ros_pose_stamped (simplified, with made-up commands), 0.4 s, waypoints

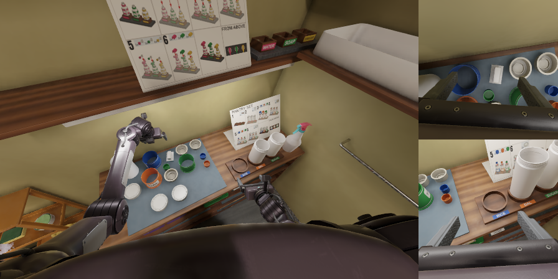R 363 -238 986, 78 0 -62, 0 -100 0, 104. L 653 243 1000, 34 2 -94, 8 -100 0, 108. Base. Head -7 53. Camera 131 -8 1649, 60 -7 -80, -12 -99 0
right_pose: {position: {x: 0.3632, y: -0.2380, z: 0.9857}, orientation: {x: 0.900, y: 0.001, z: 0.436, w: 0.000}}
right_gripper: {position: 0.1038}
left_pose: {position: {x: 0.6527, y: 0.2432, z: 0.9998}, orientation: {x: -0.984, y: -0.038, z: -0.174, w: 0.005}}
left_gripper: {position: 0.1084}
base: {forward: 0.0000, left: 0.0000, turn_left: 0.000}
head: {pan: -0.120, tilt: 0.919}

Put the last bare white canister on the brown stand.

right_pose: {position: {x: 0.3631, y: -0.2365, z: 0.9862}, orientation: {x: 0.901, y: 0.000, z: 0.435, w: -0.003}}
left_pose: {position: {x: 0.6522, y: 0.2447, z: 0.9998}, orientation: {x: -0.984, y: -0.038, z: -0.174, w: 0.005}}
base: {forward: -0.0125, left: 0.0703, turn_left: 0.163}
